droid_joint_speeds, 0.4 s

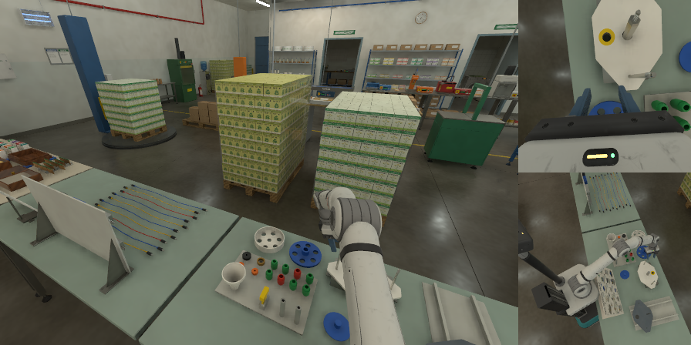R joints -2 62 62 -20 64 -61, 737 -52 118, -10 -32 -94, -95 30 0, 50. Torso joints 599. Base. Camera 14 165 838, 87 14 -48, 16 -99 0

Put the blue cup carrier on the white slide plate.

[-0.11, 0.15, -0.11, 0.64, -0.30, -0.20, 0.54, 0.000, 0.000, 0.000, 0.000]
